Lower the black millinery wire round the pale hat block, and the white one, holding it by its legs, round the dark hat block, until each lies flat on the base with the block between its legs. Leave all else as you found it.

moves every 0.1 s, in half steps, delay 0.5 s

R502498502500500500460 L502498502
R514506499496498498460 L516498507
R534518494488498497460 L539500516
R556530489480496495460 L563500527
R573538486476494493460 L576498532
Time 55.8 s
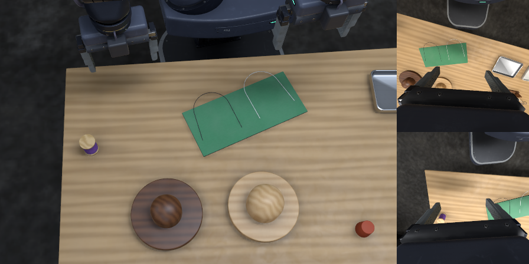C567 R470686368500600500597500523110e461611444 L555662365500600500597500523110e589615435

R581546482472492491473 L584498532
R585550480470492492500 L586498534
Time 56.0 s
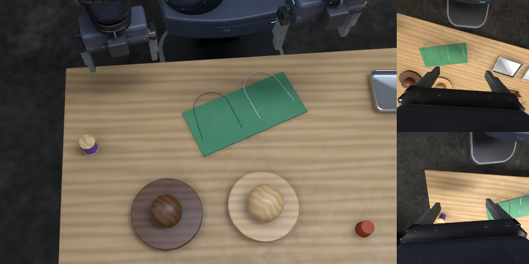C567 R470687367501600500597500524103e461611444 L556662366500600500597500523110e589615436

R585548482472492491500 L584498534
R581544484472492491500 L580498532
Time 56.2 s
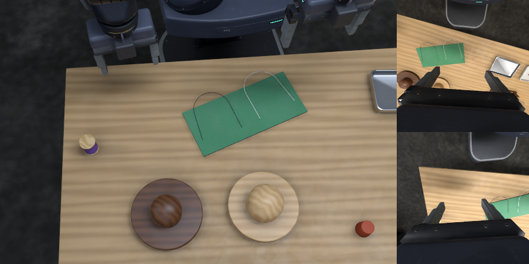C567 R476690366502600493597500525075e461611445 L562662368500600500597500523110e593613439

R569538486476494493500 L572500528
R552528489482496495500 L557500523
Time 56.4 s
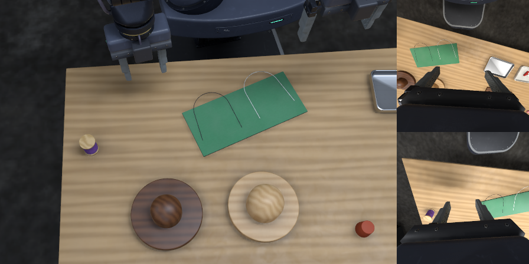C567 R484695364506598483596499528047e460611445 L571662372500600500597500523110e598612444

R530516494488496497500 L537498514
R512506499 L514498507
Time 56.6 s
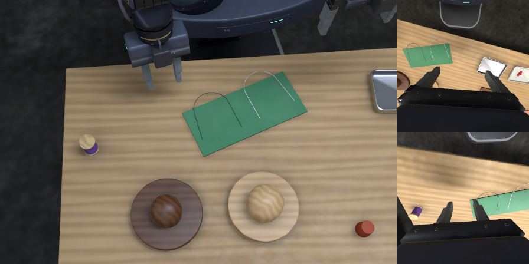C567 R491699362508597475596500530048e460612445 L577662374500600500597500523110e601611447

R502500500498500498500
R500500502
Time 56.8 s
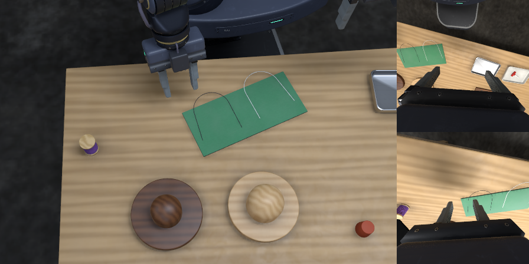C567 R501705360512593465595500533048e461611441 L587662378500600500597500523110e606611454

hold
hold
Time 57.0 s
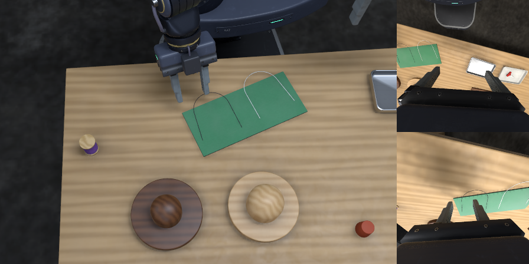C567 R504707360513591461594501534048e462612440 L591662379500600500597500523110e607611455

hold
hold
